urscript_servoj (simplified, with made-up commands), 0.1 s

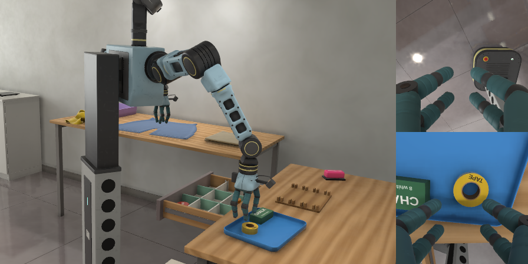R joints 25 107 -88 93 -64 30 -59, 182 -608 879, 0 0 -100, -86 -50 0, 48, tips 19 -32 131, 19 32 130, -19 32 131, -19 -32 131. L joints 89 93 -109 131 -103 75 -50, 326 344 991, 0 0 -100, 0 -100 0, 20, tips 19 18 131, 19 -18 131, -19 -18 131, -19 18 131. Torso joints 819. Base. Camera -588 -1591 1411, 50 84 -22, 87 -50 5
right: servoj([0.4372, 1.8693, -1.5318, 1.6233, -1.1198, 0.5316, -1.0252])
right: rq_move(145)
right: set_thumb([0.019, -0.032, 0.131])
right: set_index([0.019, 0.032, 0.130])
right: set_middle([-0.019, 0.032, 0.131])
right: set_ring([-0.019, -0.032, 0.131])
left: servoj([1.5601, 1.6218, -1.9109, 2.2837, -1.8016, 1.3038, -0.8791])
left: rq_move(210)
left: set_thumb([0.019, 0.018, 0.131])
left: set_index([0.019, -0.018, 0.131])
left: set_middle([-0.019, -0.018, 0.131])
left: set_ring([-0.019, 0.018, 0.131])
set_torso([0.819])
set_base([0.000, 0.000, 0.0000])

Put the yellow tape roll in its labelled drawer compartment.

right: servoj([0.4820, 1.8449, -1.5508, 1.4970, -1.0120, 0.5976, -1.1723])
right: rq_move(144)
right: set_ring([-0.019, -0.033, 0.131])
left: rq_move(209)
set_base([0.000, 0.000, 0.0002])
